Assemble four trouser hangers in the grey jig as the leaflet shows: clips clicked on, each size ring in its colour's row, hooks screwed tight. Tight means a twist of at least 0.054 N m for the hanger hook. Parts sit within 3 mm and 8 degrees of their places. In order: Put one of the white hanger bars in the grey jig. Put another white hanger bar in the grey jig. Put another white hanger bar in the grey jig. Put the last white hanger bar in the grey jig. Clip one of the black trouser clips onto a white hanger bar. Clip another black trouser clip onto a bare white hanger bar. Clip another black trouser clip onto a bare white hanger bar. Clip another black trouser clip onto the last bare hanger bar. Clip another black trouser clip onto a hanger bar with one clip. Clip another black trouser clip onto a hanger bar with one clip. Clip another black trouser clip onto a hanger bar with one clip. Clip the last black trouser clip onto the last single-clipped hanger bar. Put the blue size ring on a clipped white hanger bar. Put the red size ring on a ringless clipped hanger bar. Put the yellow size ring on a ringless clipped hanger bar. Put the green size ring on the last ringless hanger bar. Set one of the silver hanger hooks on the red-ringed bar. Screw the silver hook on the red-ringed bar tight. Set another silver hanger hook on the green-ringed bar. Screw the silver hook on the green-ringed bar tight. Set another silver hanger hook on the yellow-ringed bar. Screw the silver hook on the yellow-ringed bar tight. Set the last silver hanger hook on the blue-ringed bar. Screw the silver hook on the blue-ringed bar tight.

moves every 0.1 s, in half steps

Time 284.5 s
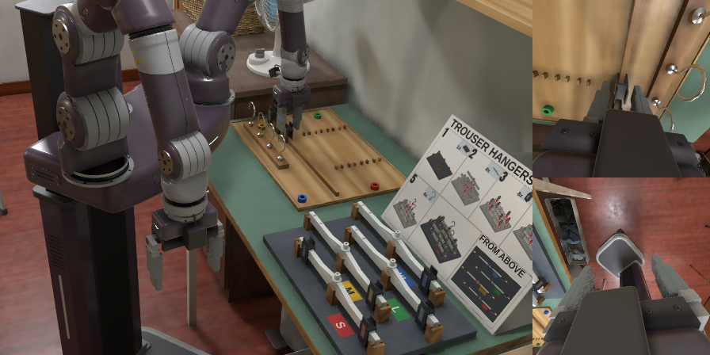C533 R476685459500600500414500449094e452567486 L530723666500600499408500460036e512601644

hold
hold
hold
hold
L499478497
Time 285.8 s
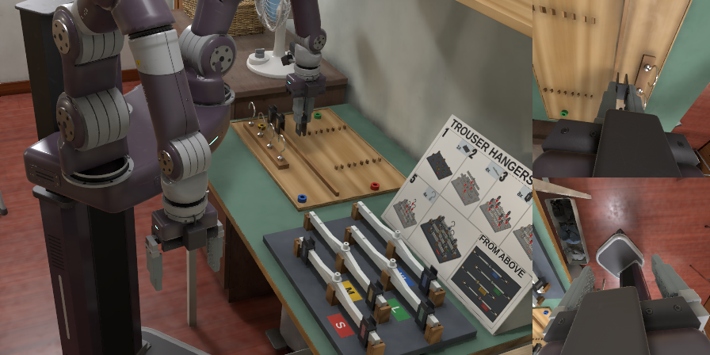C533 R476685459500600500414500449094e452567486 L537703639500600501408500460018e513583623

L526494393
L527496392
L529498392
L527498392
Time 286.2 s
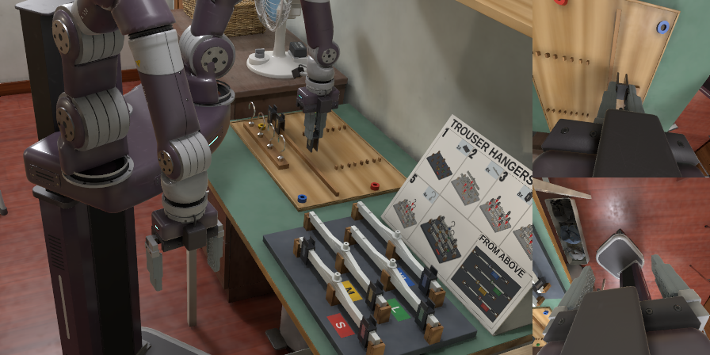C533 R476685459500600500414500449094e452567487 L543703617499600501408500460018e517581610

L527496392
L527496392
L527498392
L526498393
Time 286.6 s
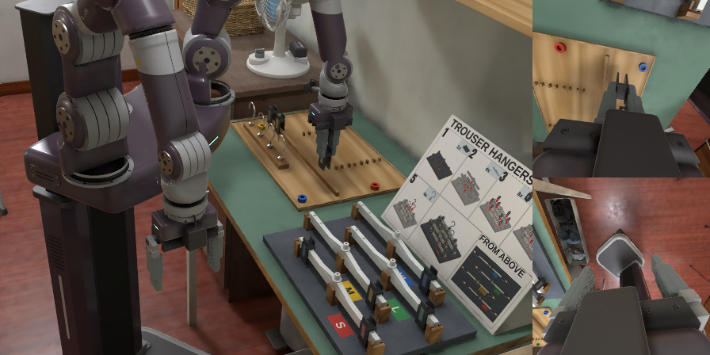C533 R476685459500600500414500449094e452567487 L548702594499600501408500460018e520580595

L526496393496500498500
L526496393
L527498392
L527498392
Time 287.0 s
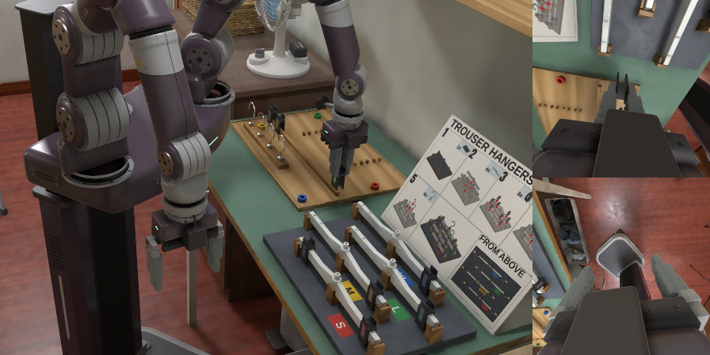C533 R476685459500600500414500449094e452567487 L554702572500600501408500460018e522582582

L528496394
L528496394
L526496393
L525500397
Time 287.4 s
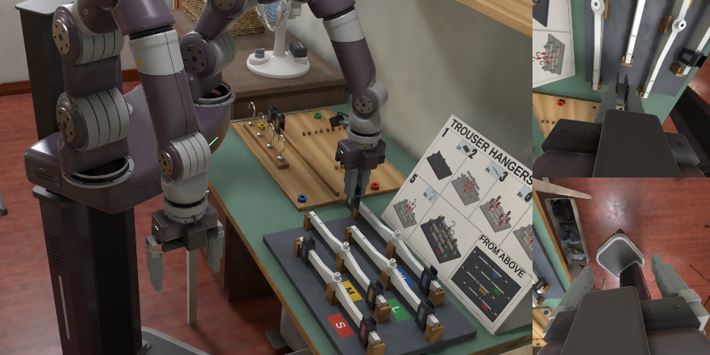C533 R476685459500600500414500449094e452567487 L559701552500600501408500460018e524586569

L524506408
L516514435
L509520465
L502514486
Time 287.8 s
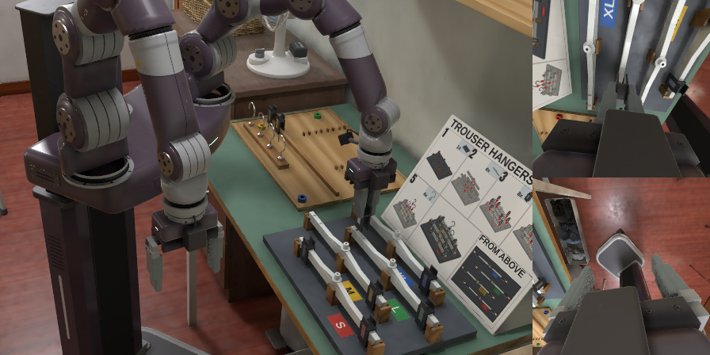C533 R476685459500600500414500449094e452567487 L563704537499600500408499460018e526592561

hold
hold
hold
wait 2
L498498504
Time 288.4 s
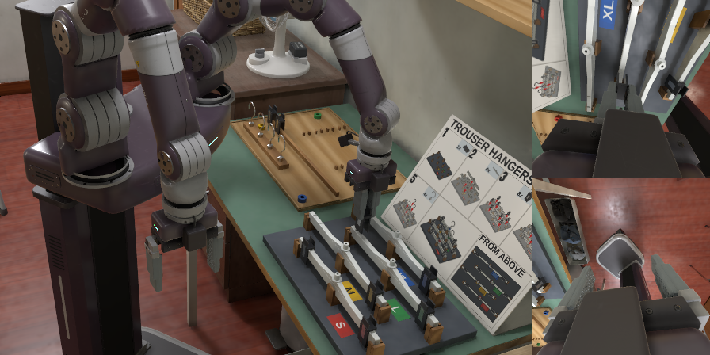C533 R476685459500600500414500449094e452567487 L563705537500600500408499460018e527592561

hold
hold
L499500502
hold
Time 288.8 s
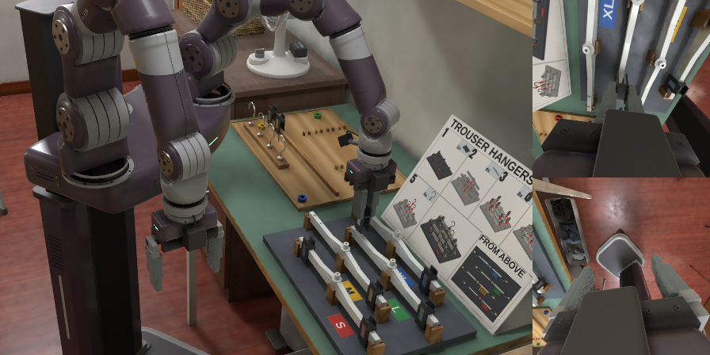C533 R476685459500600500414500449094e452567487 L563705537500600500408499460018e527592561

hold
L499504502
L499512502
L499516502
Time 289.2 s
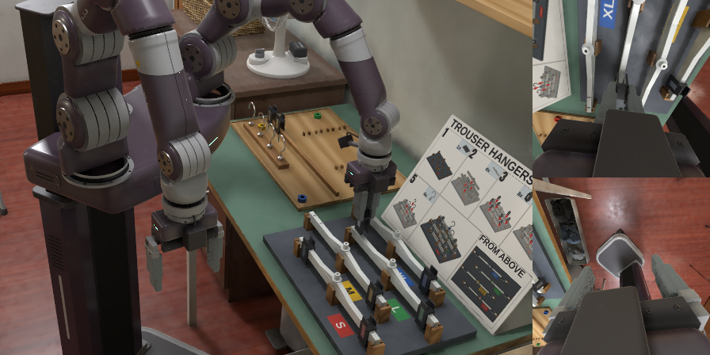C533 R476685459500600500414500449094e452567487 L563706537500600500408499460018e527593561

L499516502
L499520502
L499524502
L500528500
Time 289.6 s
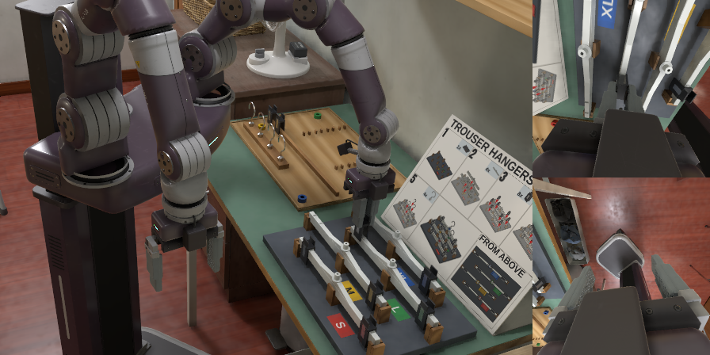C533 R476685459500600500414500449094e452567487 L563710538499600500408499460018e529597560

L500528500
L497526501
L497522501
L499516502
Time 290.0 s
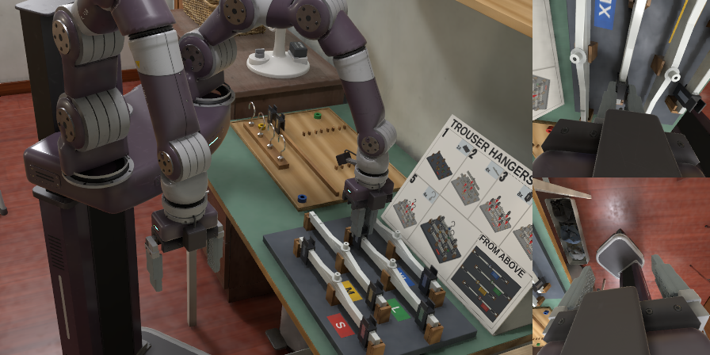C533 R476685459500600500414500449094e452567487 L563717537500600500408499460018e531601558

L499512502
L499508502
L498510499
L500510500
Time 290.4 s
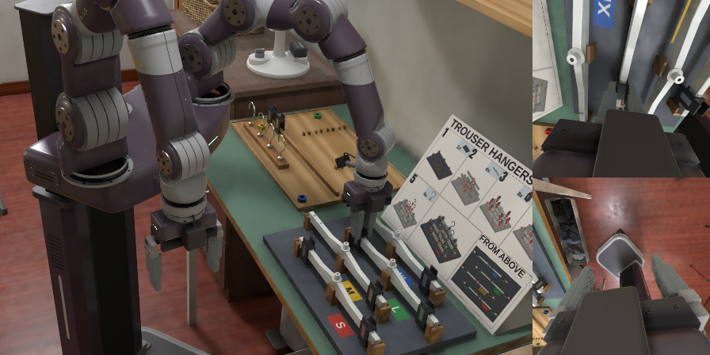C533 R476685459500600500414500449094e452567486 L563718538500600500408500460018e531602558

hold
hold
L500504500
L500498500
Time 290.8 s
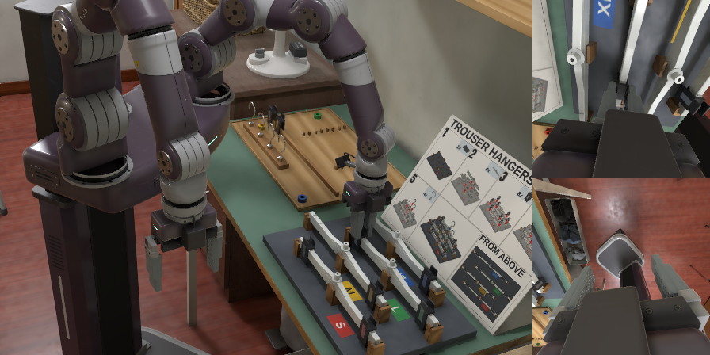C533 R476685459500600500414500449094e452568486 L563718538500600500408499460018e531602558

L500492500
L500488500
hold
hold
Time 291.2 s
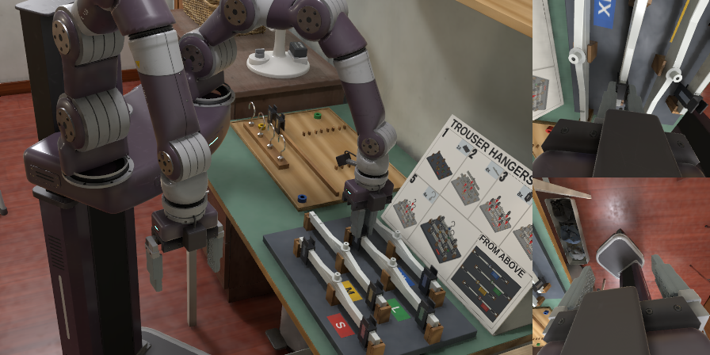C533 R476685459500600500414500449094e452567487 L563717538499600500408499460018e531601558

hold
hold
L500502500
L500508500498500499518
hold
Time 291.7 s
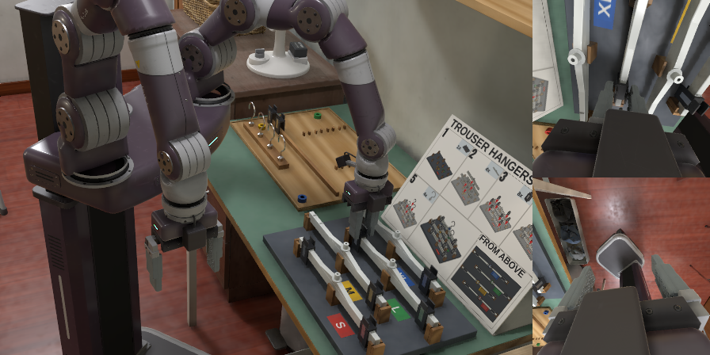C533 R476685459500600500414500449094e452567487 L563718537499600500408499460036e531602558

hold
L497500501
L497496501
L497480501
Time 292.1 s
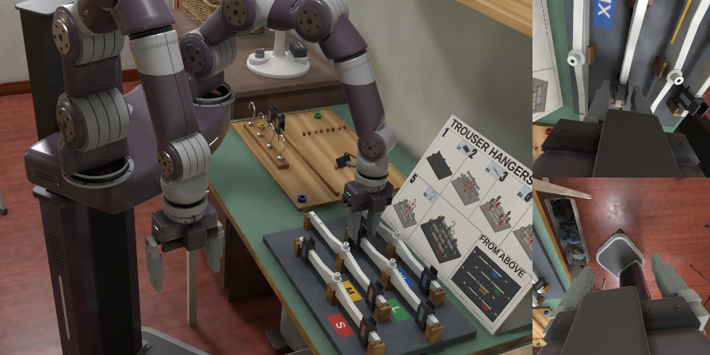C533 R476685459500600500414500449094e452567487 L563717537499600500408499460036e531602558

L498460505
L494436517
L489424534
L480434563
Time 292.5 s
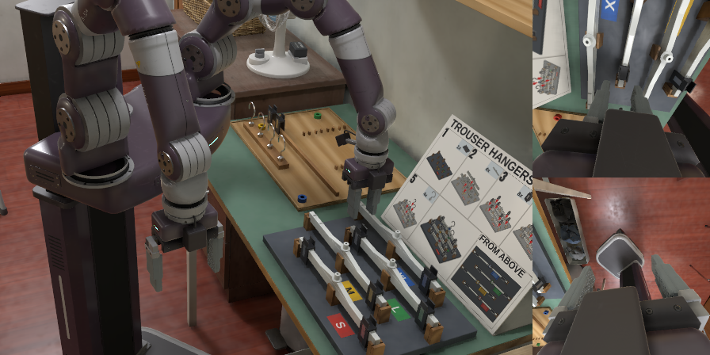C533 R476685459500600500414500449094e452567487 L562704542500600499408500461036e527592563

L473456589
L468476604
L468492609
L468502610
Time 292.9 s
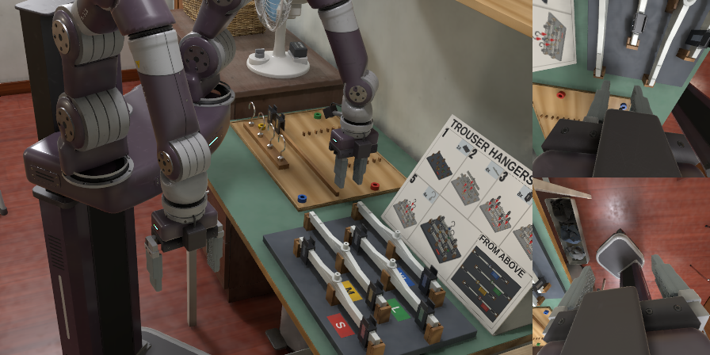C533 R476685459500600500414500449094e452567486 L556700564500600498408499460036e522583575

L468506610
L468508610
L466510610
L466510610
